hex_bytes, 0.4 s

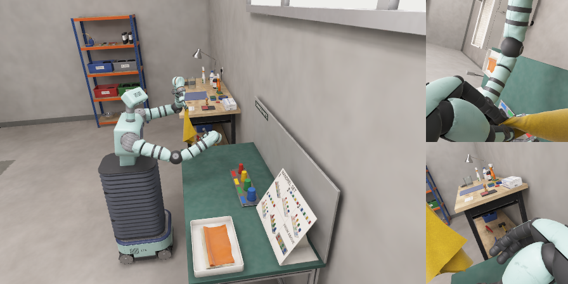R -119 889 1845, -77 48 42, 48 1 88, 36, tips 13 16 104, 18 64 105, 3 64 105. L -227 697 1952, 39 92 -3, 6 0 100, 0, tips 13 -32 105, 18 -42 105, 3 -42 106. Base. Camera 1131, -2 45 89, 100 4 0

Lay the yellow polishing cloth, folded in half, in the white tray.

83484C81889C8397A18D88008008008008008008008008008407D47F189380295DFFF800800800800800800800800800800800800
